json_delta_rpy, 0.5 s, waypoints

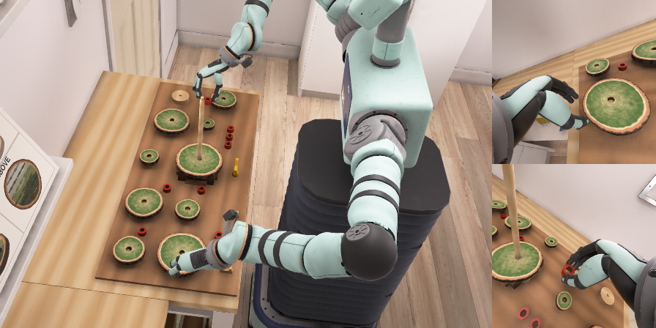R 453 -110 161, -4 35 -93, 99 13 0, 18, tips 13 24 104, 20 55 105, 5 55 105. L 429 390 72, 14 -32 -94, -91 -41 0, 38, tips 13 -14 104, 17 -65 105, 3 -65 105. Base. Camera 347 1019 1083, -2 -69 -72, -99 -8 10

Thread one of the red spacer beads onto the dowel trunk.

{"right": {"position": {"x": 6.4, "y": 65.8, "z": 104.4}, "rotation": {"roll": 0.1, "pitch": 0.1, "yaw": 0.1}, "grip": 0.20, "thumb": {"thumb_x": 0.3, "thumb_y": 0.7, "thumb_z": 0.1}, "index": {"index_x": -0.2, "index_y": -1.5, "index_z": -0.2}, "middle": {"middle_x": 0.0, "middle_y": 0.4, "middle_z": -0.8}}, "left": {"position": {"x": -0.7, "y": 5.8, "z": -17.8}, "rotation": {"roll": 0.1, "pitch": -0.2, "yaw": 0.9}, "grip": 0.47, "thumb": {"thumb_x": 0.2, "thumb_y": 0.5, "thumb_z": 0.1}, "index": {"index_x": 0.5, "index_y": -0.1, "index_z": 0.0}, "middle": {"middle_x": 0.0, "middle_y": 0.1, "middle_z": 0.0}}, "base": {"forward": -0.1, "left": 0.0, "turn_left": 0.0}}
